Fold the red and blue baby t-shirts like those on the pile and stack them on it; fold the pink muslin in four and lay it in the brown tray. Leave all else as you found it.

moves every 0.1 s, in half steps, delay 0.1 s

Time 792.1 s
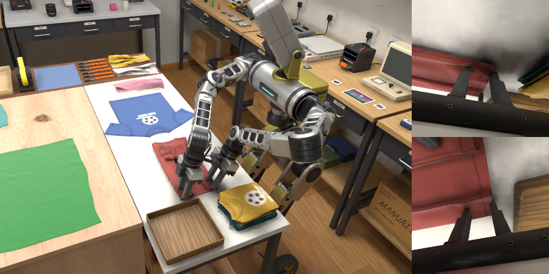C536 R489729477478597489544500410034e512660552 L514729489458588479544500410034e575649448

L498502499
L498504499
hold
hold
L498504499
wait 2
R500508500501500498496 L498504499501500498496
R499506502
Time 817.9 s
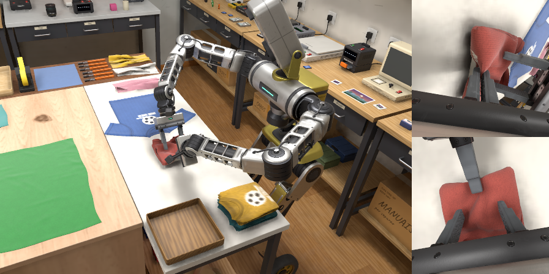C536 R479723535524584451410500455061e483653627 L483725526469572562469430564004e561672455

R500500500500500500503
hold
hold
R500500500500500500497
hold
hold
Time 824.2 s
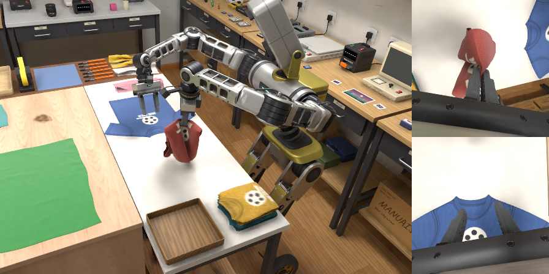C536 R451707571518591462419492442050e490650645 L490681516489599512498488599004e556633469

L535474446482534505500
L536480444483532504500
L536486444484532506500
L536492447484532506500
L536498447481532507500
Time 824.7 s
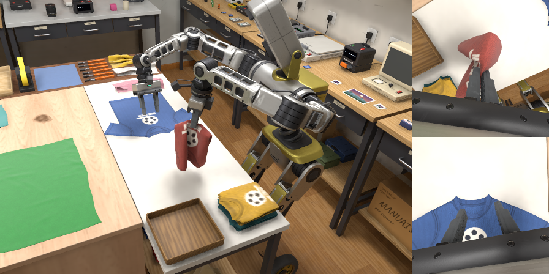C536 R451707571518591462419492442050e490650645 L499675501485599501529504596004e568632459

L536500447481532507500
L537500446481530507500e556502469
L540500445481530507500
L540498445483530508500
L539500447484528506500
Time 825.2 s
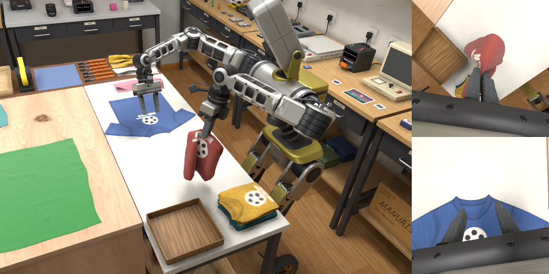C536 R451707571519591462419492442050e490650645 L508675488477597490552521583004e579633452

L538500448484528506500
L537500450484526506500
L537498450484526506500
L537500453484524506500
L535500456486522507500
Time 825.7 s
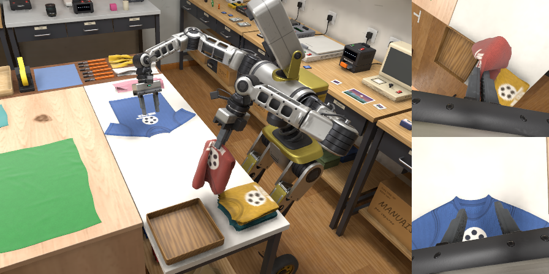C536 R451707571518591462419492442050e490650645 L519675474467593483569536563004e596639445

L533502459485518509500
L531506463484514511500
L530508465485512512500
L528508468488512511500
L526508471489512510500
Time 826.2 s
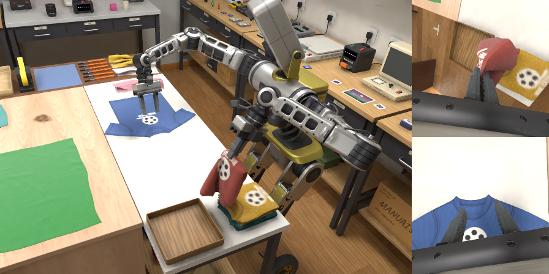C536 R451707571518591462419492442050e490650645 L528676463455586477574550545004e613648442

L522506474488510507500
L512504484
hold
L500500500500500500500
hold
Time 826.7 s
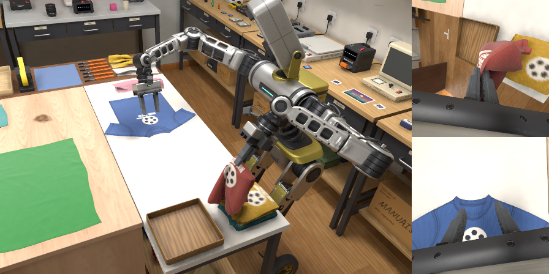C536 R451707571518591462419492442050e490650645 L532677458449582474574557537004e622654442

hold
hold
hold
hold
hold
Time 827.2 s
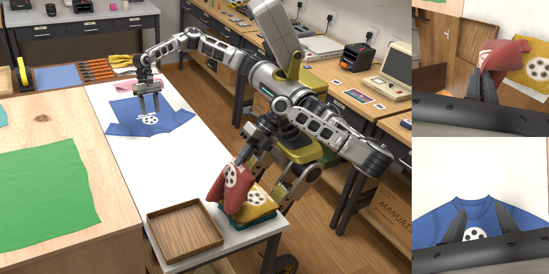C536 R451707571518591462419492442050e490650645 L532677458449582474574557537004e622654442

hold
hold
hold
hold
hold
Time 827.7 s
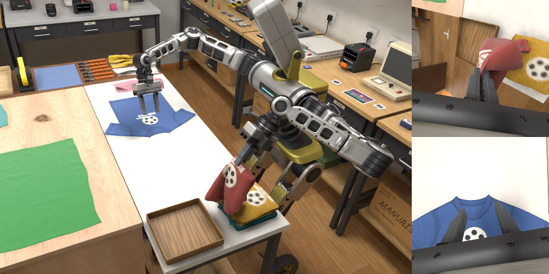C536 R451707571518591462419492442050e490650645 L532677457449582474574557537004e622654442

hold
hold
hold
hold
hold
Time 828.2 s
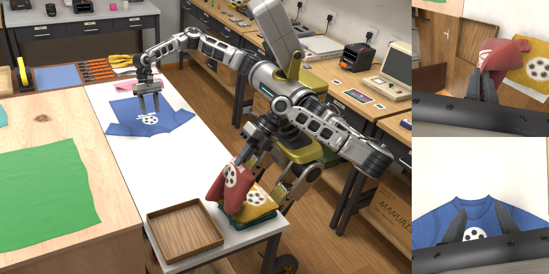C536 R451707571518591462419492442050e490650645 L532677458449582474574557537004e622654442

hold
hold
hold
hold
hold
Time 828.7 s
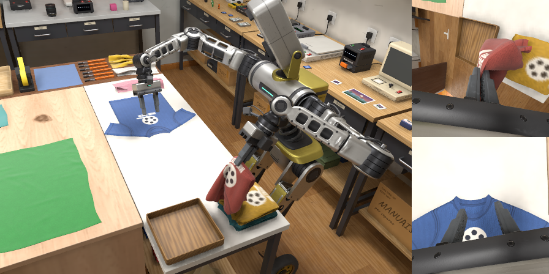C536 R451707571518591462419492442050e490650645 L532677458449582474574557537004e622654442

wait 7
R515494488497502498500
R532488476494504494500
R545482467491504492500
R551480461489504491500
R557480456489506491500
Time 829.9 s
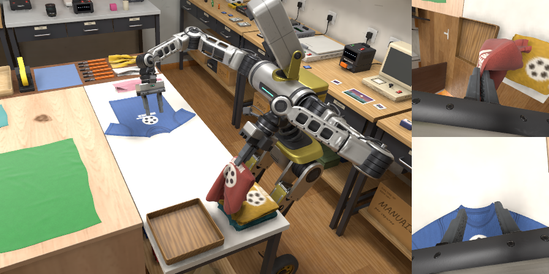C536 R457704566521588458417493444050e490650646 L532677457449582474574557537004e622654442

R560480451488506490500
R565482447487506487500
R566484445487508487500
R568488439487508487500e497492491
R567490436484506488500e494492484
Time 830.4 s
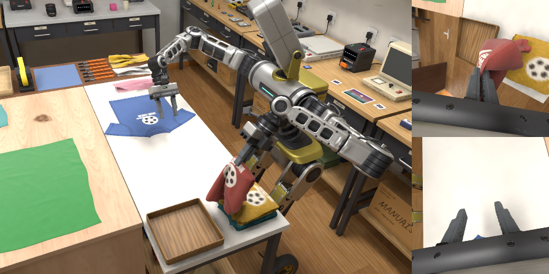C536 R475699551527580446413496451050e490649646 L532677458449582474574557537004e622654442

R565496435484506488500
R565500435484504488504
R564500434484502488500
R561500435484502488503
R557504437486504489500
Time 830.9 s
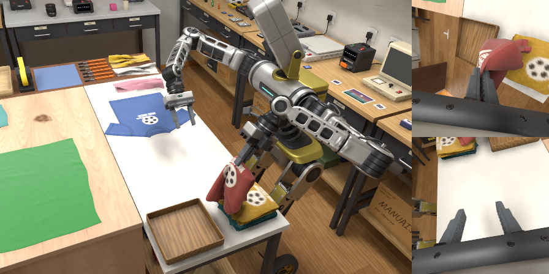C536 R493698533533568434411499455057e487650638 L532677458449582474574557537004e622654442

R553504439486504489500
R550506444487502491500
R545508448487502491503
R536508454488502492500
R529506462492502495500
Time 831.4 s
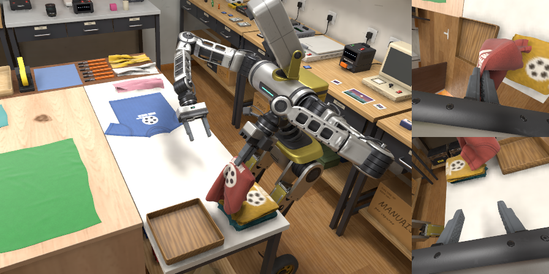C536 R506700519537557427410502457060e484652629 L532677457449582474574557537004e622654442

R517502478495502497500
hold
hold
hold
hold
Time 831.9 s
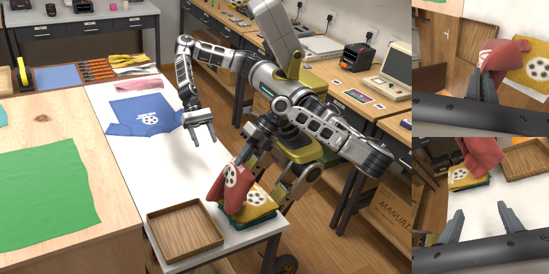C536 R510700513537553424409503458060e483653625 L532677458449582474574557537004e622654442

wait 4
R499500502 L499500502
R488500511503498502500 L495498508503498499500
R477502521506496506497 L489496514508494498500
R468500527505496508500 L485494519510490495500
R467500533506496509500 L484494521510490495500e468472501
R463500536509496508500 L482492524512490496500
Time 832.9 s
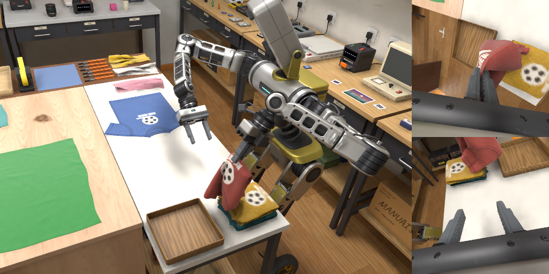C536 R503701519536558427411500455057e484653630 L529676461453586477573552545004e616650442

R460500536509496508500 L479492525514488497500
R457500537508496510500 L478494526515488495500
R456500538510496511496 L477492528516486494500
R455500540510494511500 L476492530516486494500
R454502542511494512496 L475494531516486494500
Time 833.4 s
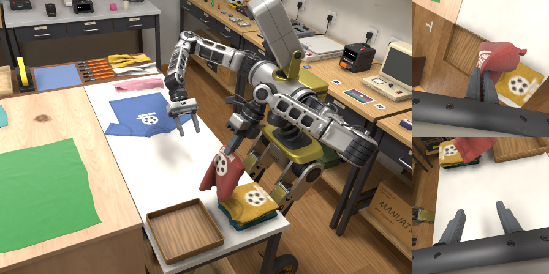C536 R493700529534566433412496452053e485652635 L524674468459590483569542559004e608645442

R451502542511494512500 L475496536517484492500
R450500544510494514500 L473496538519482493500
R450500544510492514500 L471498538520482494500
R450500541510490514496 L470498540522482492500
R448502540506488513500 L470498540523478494500e460482515
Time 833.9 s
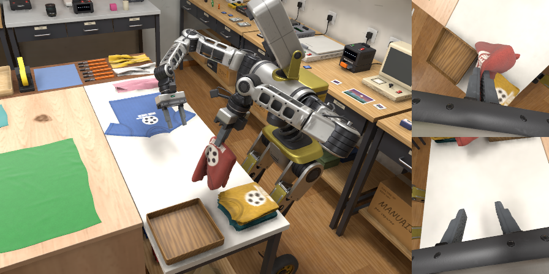C536 R479701542529577443417490444048e487651640 L516673479469595495560524577004e593639446

R447502542506486513500 L469500542523476494500
R447504542506486513500 L469500544523474494500
R446504539505486515497 L469502544525474495500
R446506539503484514500 L466500545525474495500
R446504539504484512500 L466500545525474495500
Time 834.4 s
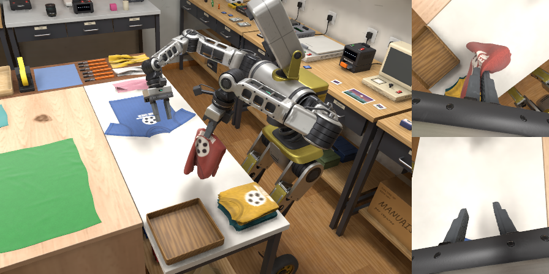C536 R464701553526583450428483433045e488652641 L507674491474596510540502592004e582636450

R447506538506484513500 L467500548525474495500
R448506536505484515497 L467500548525474495500
R450506537505484515500e498494492 L466500549525474495500
R452504538506486513500 L465502551525474495500e469496518
R455502537506486513500 L465502551525476495500
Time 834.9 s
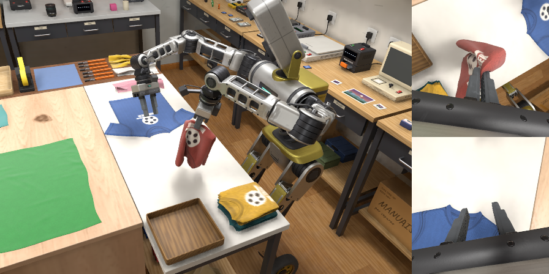C536 R450703563523588458441478422042e487652639 L498674504476594525516478596004e573636454

R457504537503486514500 L466500552525476495500
R458502535503484514500 L466502552523476494500
R461500535502484511496 L466502552523480494500
R464500534502484508500 L467502555525482495500
R467502533500486507500 L467506555524484496500
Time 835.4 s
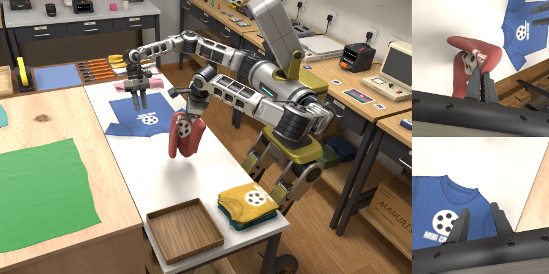C536 R439703573519591463456474414038e486652637 L489674519475588541495457590004e564638459

R468500532500486507500 L467506555522484495500
R469500530500486507500 L468506553522484495500
R472500529498486506500 L471508553522486495500
R475500527498486506497 L471508553519486496500
R477500525500488507500 L472508551519488496500
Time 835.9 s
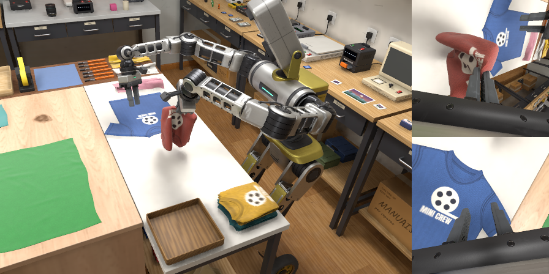C536 R432703581518592464468471410038e485654635 L481676532473581553482442579004e557641463

R478502524500488507500 L472508547519488496500
R479502522498488506500 L475508543517488496500
R482500521500490504500 L476506541514490497500
R485498519500492504500 L478506538514490497500
R488500516500492504500 L481504533513492499500
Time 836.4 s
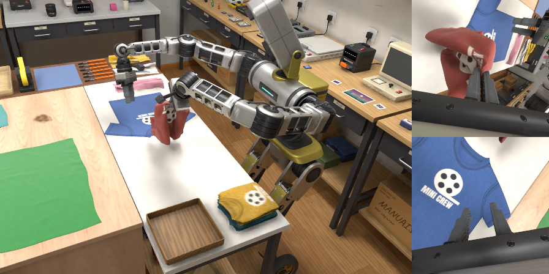C536 R426703587517592466480469407035e484655632 L474678545469572562471431566004e549645470

R492500509 L490504520508494498500
L497500508503498499500
L500500500
hold
hold
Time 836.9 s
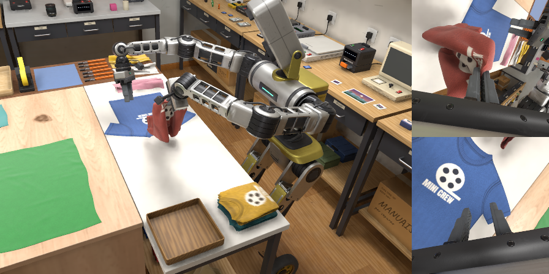C536 R425703589517593466482469407035e484655632 L472679548468570564469429563004e548646471

hold
hold
hold
hold
hold
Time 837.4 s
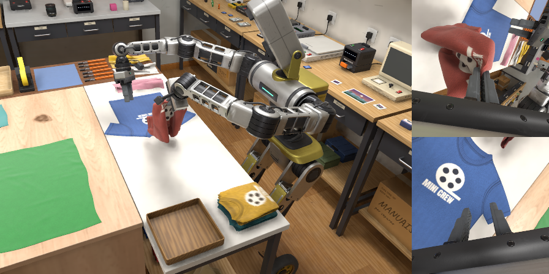C536 R425703589517593466482469407035e484655632 L472679548468570563469429563004e548646471

hold
hold
hold
hold
hold
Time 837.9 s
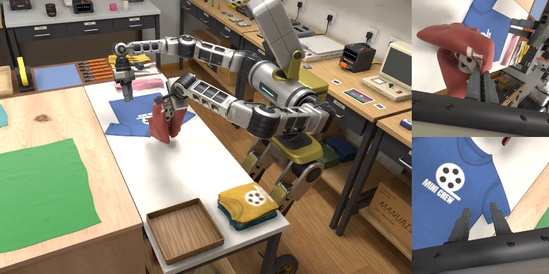C536 R425703589517593466482469407035e484655632 L472679548468570563469429563004e548646471

hold
hold
hold
hold
hold
